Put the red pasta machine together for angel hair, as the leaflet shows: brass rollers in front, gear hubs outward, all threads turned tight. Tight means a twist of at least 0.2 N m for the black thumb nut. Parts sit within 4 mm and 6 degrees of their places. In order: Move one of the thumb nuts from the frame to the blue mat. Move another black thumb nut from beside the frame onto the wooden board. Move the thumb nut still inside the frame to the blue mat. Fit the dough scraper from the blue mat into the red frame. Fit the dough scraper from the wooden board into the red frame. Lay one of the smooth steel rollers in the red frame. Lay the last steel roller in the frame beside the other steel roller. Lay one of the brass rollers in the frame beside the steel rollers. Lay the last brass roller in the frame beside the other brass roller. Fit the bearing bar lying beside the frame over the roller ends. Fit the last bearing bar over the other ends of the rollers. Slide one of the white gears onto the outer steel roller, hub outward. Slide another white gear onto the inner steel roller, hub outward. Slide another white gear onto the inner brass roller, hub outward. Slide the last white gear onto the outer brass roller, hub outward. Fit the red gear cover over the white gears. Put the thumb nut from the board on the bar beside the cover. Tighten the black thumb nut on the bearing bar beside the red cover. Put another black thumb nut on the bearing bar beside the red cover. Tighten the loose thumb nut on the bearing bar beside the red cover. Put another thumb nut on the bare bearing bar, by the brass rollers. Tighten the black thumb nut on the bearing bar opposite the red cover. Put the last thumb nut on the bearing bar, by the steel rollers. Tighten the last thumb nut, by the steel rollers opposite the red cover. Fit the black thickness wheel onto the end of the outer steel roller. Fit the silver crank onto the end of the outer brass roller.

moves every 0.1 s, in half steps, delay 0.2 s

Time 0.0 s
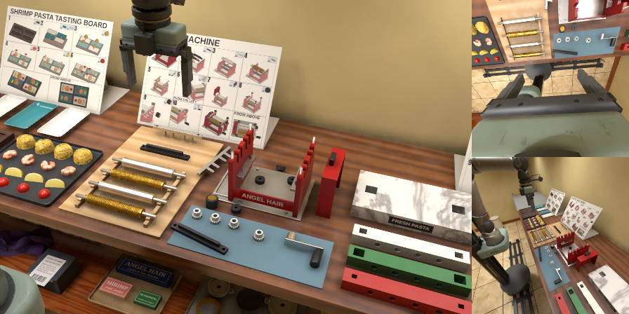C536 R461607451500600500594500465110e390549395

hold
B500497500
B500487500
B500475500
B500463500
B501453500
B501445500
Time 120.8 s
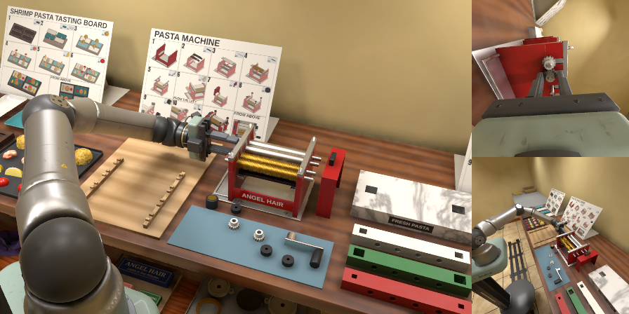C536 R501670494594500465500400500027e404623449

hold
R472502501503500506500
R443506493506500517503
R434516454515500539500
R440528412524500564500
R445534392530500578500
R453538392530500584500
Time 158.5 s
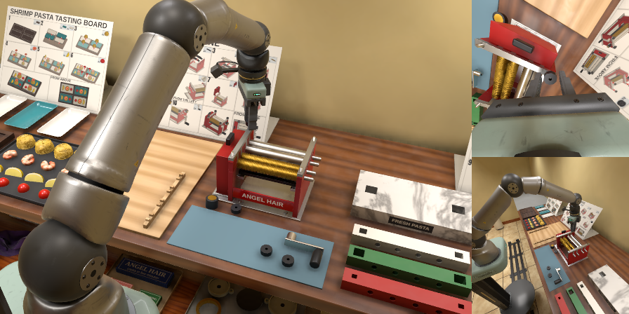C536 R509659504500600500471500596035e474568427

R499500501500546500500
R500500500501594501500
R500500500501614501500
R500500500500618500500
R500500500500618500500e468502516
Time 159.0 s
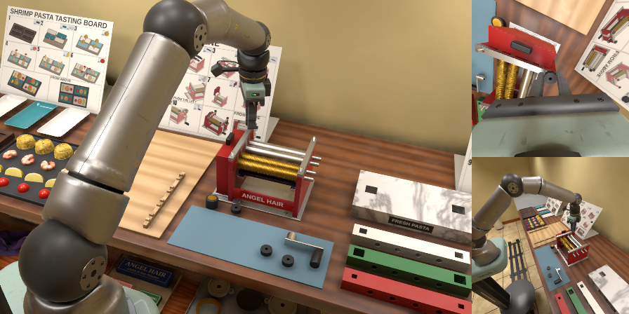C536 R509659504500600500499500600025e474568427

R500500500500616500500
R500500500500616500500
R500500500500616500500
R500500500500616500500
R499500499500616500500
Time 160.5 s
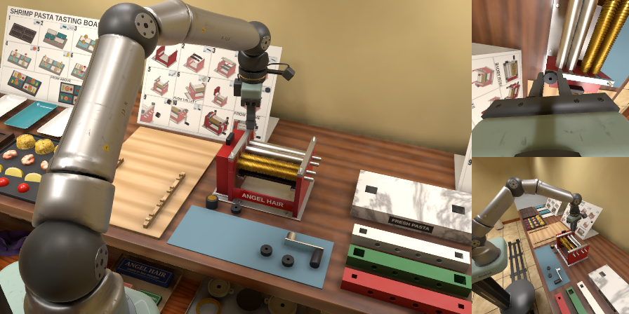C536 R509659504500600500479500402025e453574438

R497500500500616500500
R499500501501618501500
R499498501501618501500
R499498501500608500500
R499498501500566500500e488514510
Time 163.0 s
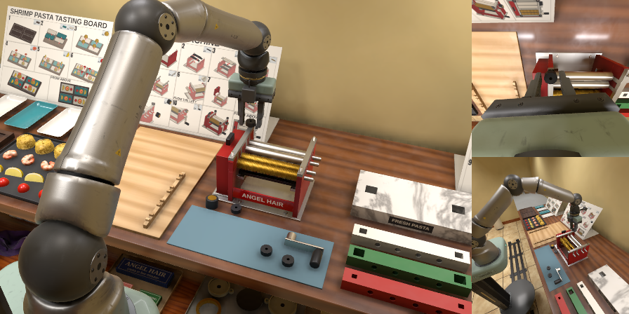C536 R509659504500600500599500486035e461570434

R500500500500382500500
R500500500500382500500e519496488
R500500500500384500500
R500500500500384500500
R501498499500384500500
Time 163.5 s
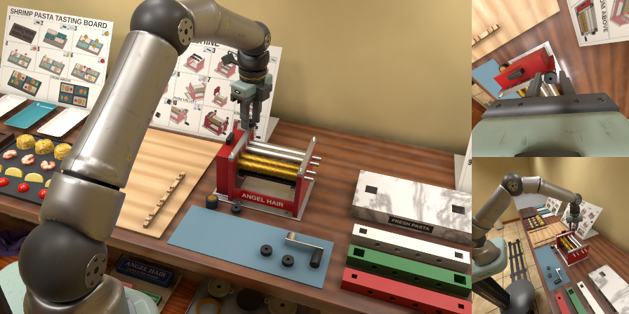C536 R509659504500600500556500583035e468568430

R500500500501384501500
R500500500501392501500
R500500500501434499500
R499500501500486500465
R499500501500546500500
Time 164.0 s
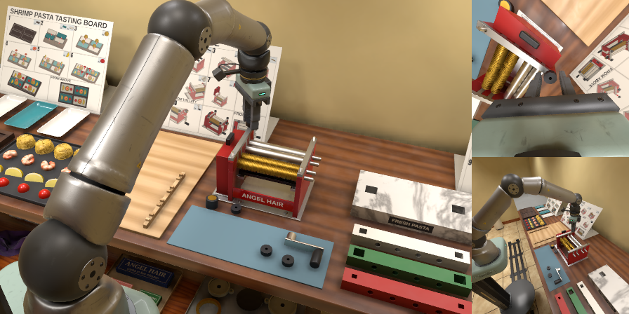C536 R509659504500600500457500590035e476568426

R500502500500594500500
R500502500500616500500e469500515
R500500500500618500500
R500500500500618500500
R500500500500618500500
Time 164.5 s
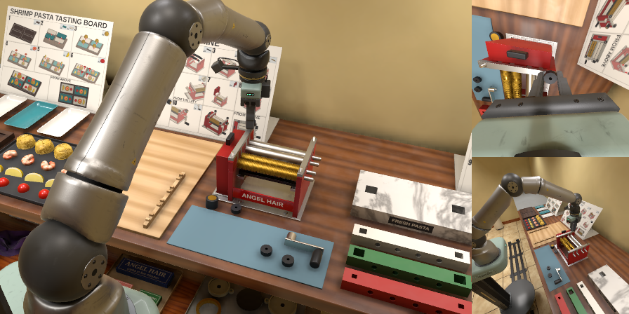C536 R509659504500600500521500598026e472568428

R500500500500616500500
R500500500500616500500
R499500499500618500500
R499500499500616500500e468508516
R499500499500616500500
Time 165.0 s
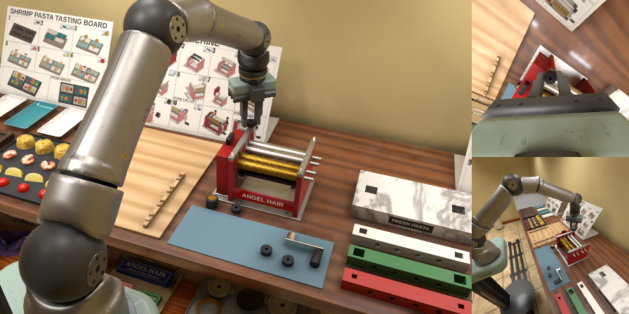C536 R509659504500600500597500523026e465569431

R499500499500616500500
R499500499500616500500
R499500499499618501500
R499500499499616501500
R497500500500616500500
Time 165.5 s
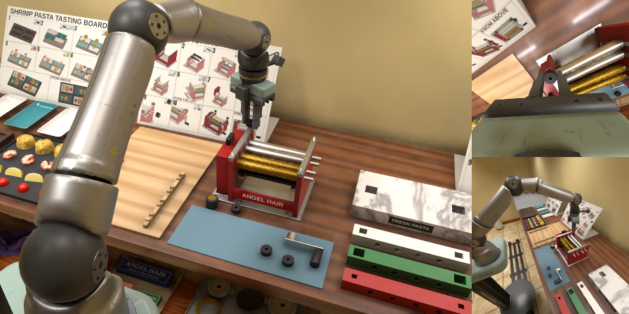C536 R509659504500600500563500422026e458571435

R497500500500616500500e471514516
R497500500500616500500
R497500500500616500500
R497500500500616500500
R497500500500618500500
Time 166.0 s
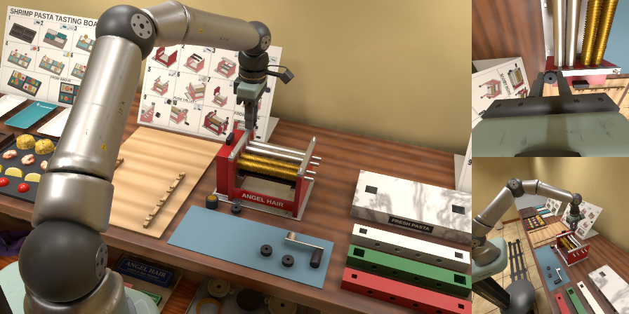C536 R509659504500600500458500409026e451575439

R499500501500616500500e478522515
R499500501500616500500
R499500501500608500500
R499500501500566500500
R499500501500514500510
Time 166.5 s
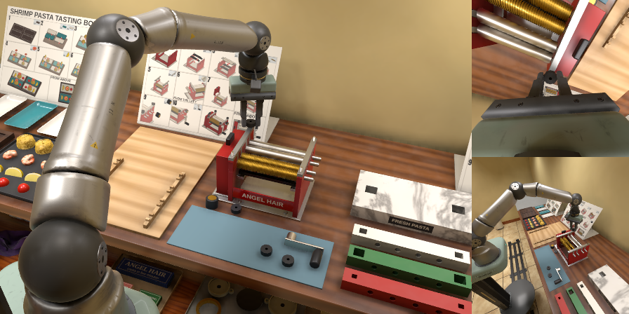C536 R509659504500600500400500498026e445580443

R499500501500454500500
R500500500500406500500
R501500499500386500500e515484490
R500500500500384500500
R500500500500384500500
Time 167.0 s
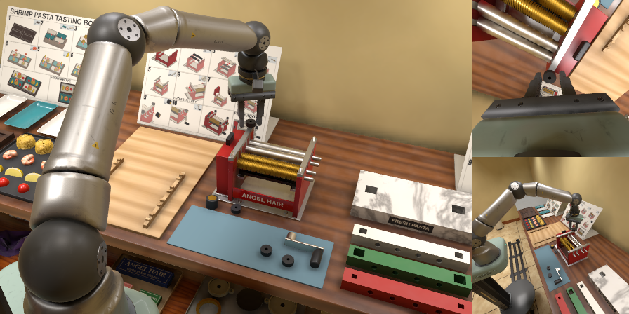C536 R509659504500600500405500469036e446579443

R503498500500382500500
R501500499500384500500
R499500501500384500500
R500500500500384500500e519488488
R500500500500384500500
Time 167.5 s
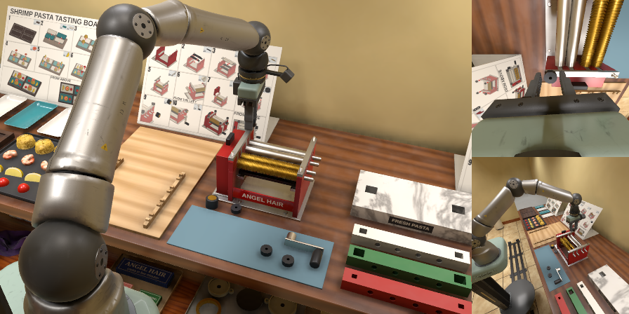C536 R509659504500600500486500401036e452574439

R500500500500384500500
R500498500500384500500
R500500500500384500500
R500502500500384500500
R500500500500384500500e521494490
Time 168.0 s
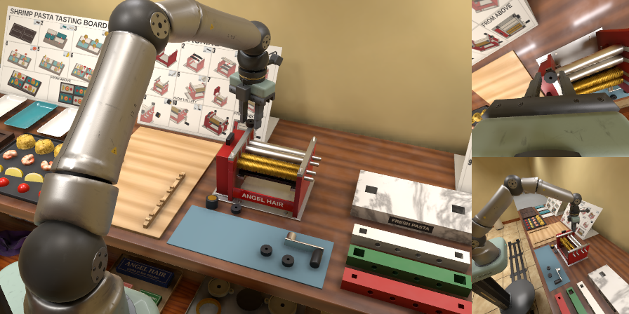C536 R509659504500600501583500444036e458570435

R500498500500384500500
R499500501500382500500
R501500499500382500500
R501500499500384500500
R500500500500384500500
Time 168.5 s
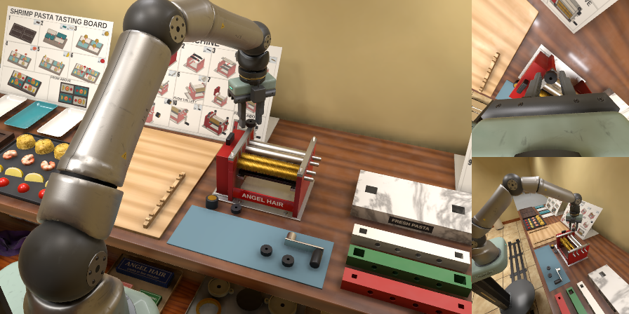C536 R509659504500600500586500551036e465569431

R500500500500384500500
R500500500501384499500
R500500500501384499500e519498488
R500500500500392500500
R499500501500434500500
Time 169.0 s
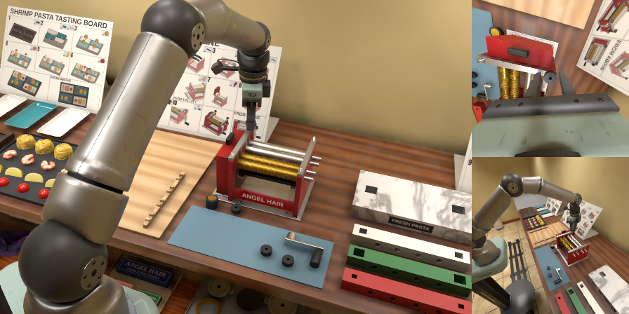C536 R509659504500600500492500600036e473568427

R500500500500478500500
hold
R500500500
hold
hold
R501500499
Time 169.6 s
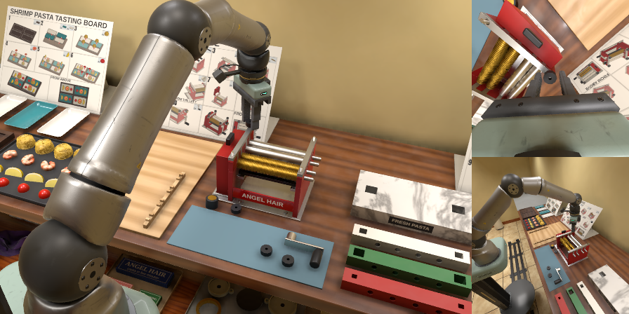C536 R509659504500600500453500588036e476568426

hold
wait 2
R500500500500550500464
R500500500500600500500
R499500501500614500500
R500500500500616500500
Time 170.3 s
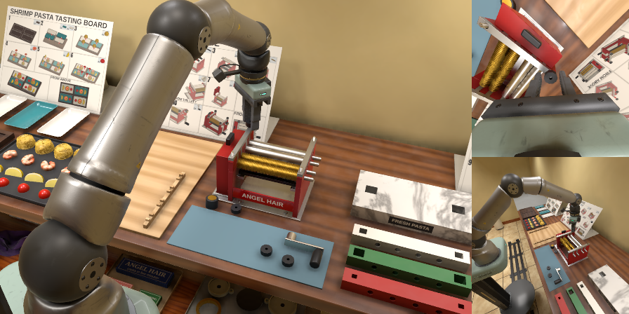C536 R509659504500600500467500595036e475568426

R500500500500616500500
R500500500500616500500e469504518
R500500500500618500500
R500498500499618501500
R500498500499616501500
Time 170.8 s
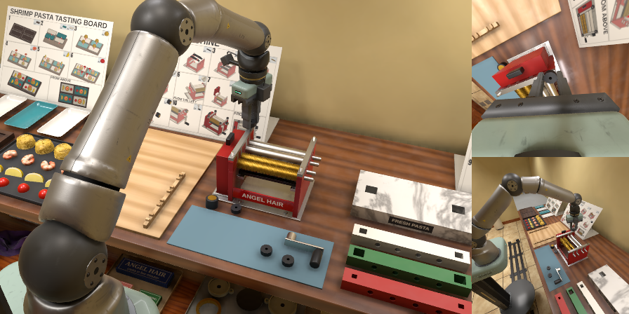C536 R509659504500600500570500571025e467568430

R500498500500616500500
R500498500500616500500
R500498500500616500500
R500498500500616500500e471512516
R500498500500616500500
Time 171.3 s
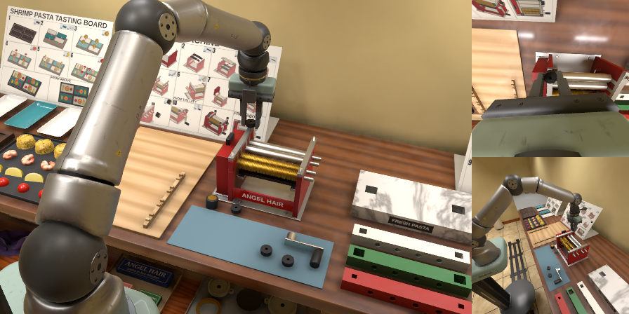C536 R509659504500600500595500468025e461570434

R500498500500618500500
R500498500500618500500
R500498500500616500500
R500498500500616500500
R500498500500616500500e474516516
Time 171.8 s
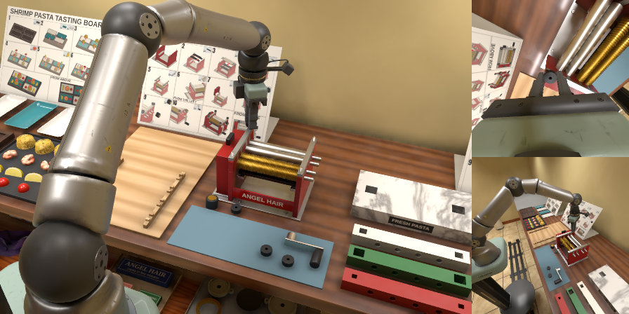C536 R509659504500600500512500401025e454573438

R501498499500616500500
R501498499500616500500
R500498500500616500500
R500498500500616500500
R500498500500610500500e482522513
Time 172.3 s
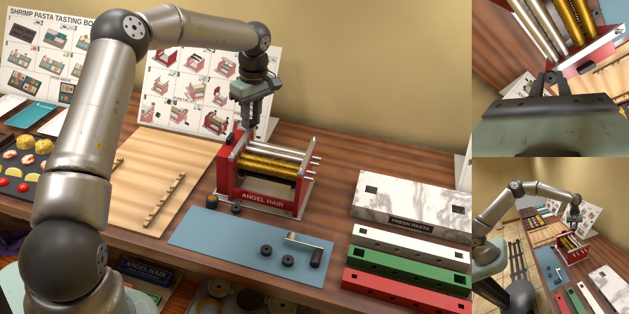C536 R509659504500600500416500446025e448577442

R500498500500568500500
R500498500500514500510
R501498499500454500500
R501500499500406500500
R500500500500386500500
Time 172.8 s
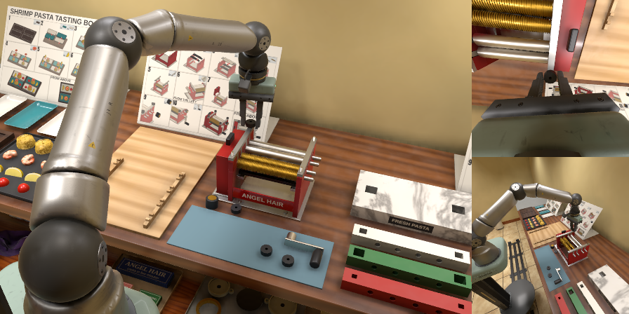C536 R509659504500600501401500515035e444581444

R500500500500384500500
R500500500500384500500e515486490
R500500500500384500500
R497500500500382500500
R500500500500382500500
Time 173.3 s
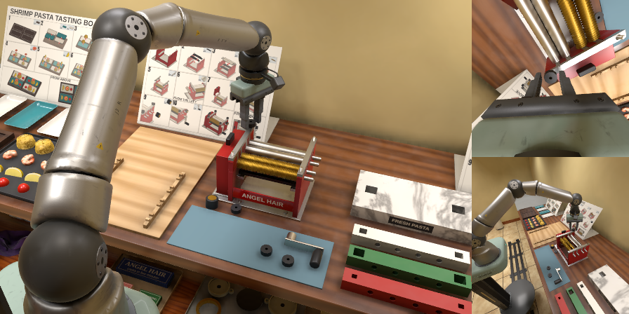C536 R510659504500600500435500424035e449576441

R501500499500384500500
R500500500500384500500
R500500500500384500500
R500500500500384500500e519490488
R500498500500384500500
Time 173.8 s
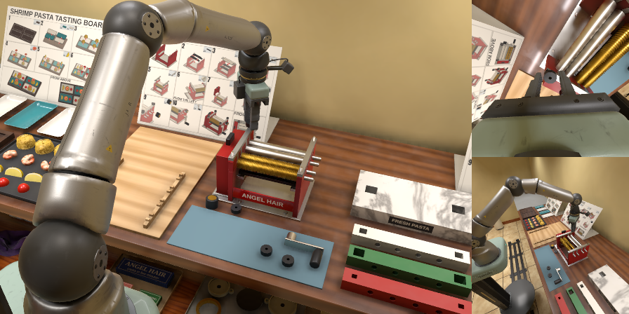C536 R509659504500600500541500409035e456572437

R500500500500384500500
R500500500500384500500
R500500500500384500500
R500500500500382500500
R500500500500382500500
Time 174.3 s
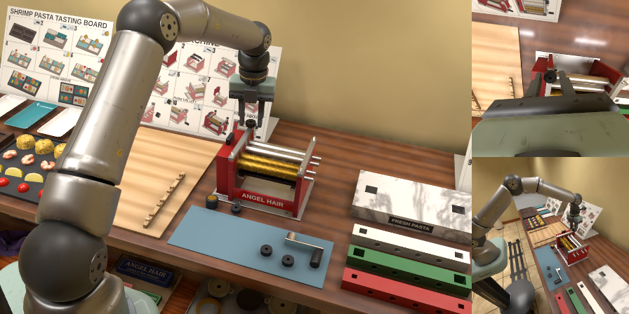C536 R509659504500600500600500497035e462569433

R500500500500384500500e519496488
R500500500500384500500
R500500500500384500500
R501500499501384501500
R500500500501384501500
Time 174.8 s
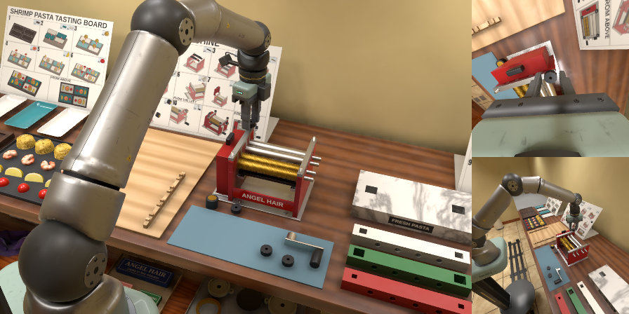C536 R509659504500600500546500589035e469568429

R500500500500392500500
R500500500500434500500
R500500500500478500500
hold
hold
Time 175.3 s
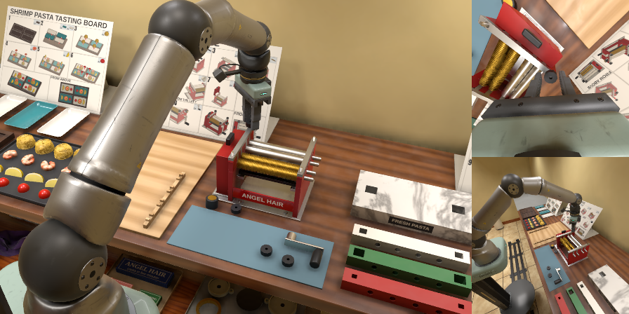C536 R509659504500600500454500589035e476568426

R500500500500546500465
R500500500500592500500
R500500500500608500500e468498514
R500500500500610500500
R500500500500608500500
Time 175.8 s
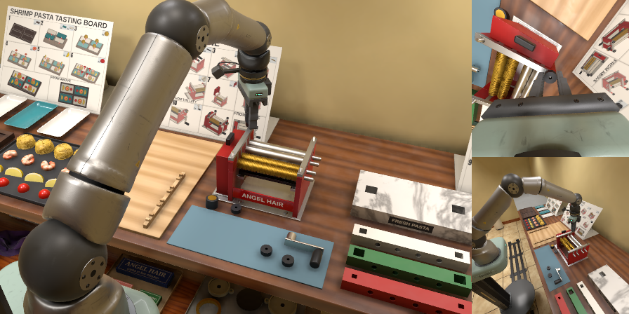C536 R509659504500600500485500599025e474568427

R500500500500608500500
R500498500500608500500
R500498500499610499500
R500498500499608499500
R500498500500608500500
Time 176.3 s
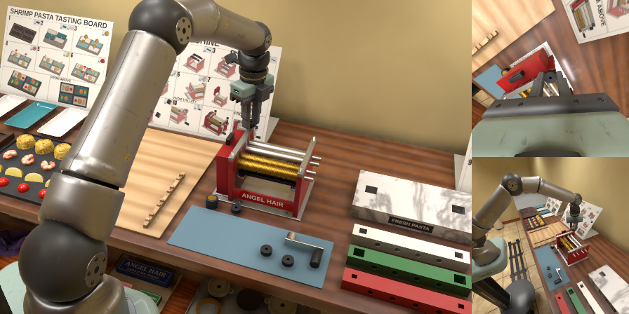C536 R509659504500600500578500562025e467568430

R500498500500608500500
R500498500500608500500e472510515
R500498500500610500500
R500498500500610500500
R500498500500608500500
